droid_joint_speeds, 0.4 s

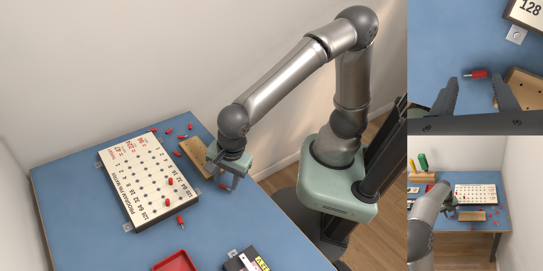R joints -41 20 9 100 -4 61 -27, 369 364 858, 0 -1 -100, 98 -21 0, 45. Torso joints 332. Base. Camera 299 847 1499, 20 -69 -70, -95 -31 3

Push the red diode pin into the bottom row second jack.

[-0.15, 0.29, -0.19, -0.68, 0.10, 0.99, 1.10, 0.70, 0.000, 0.000, 0.000, 0.000]
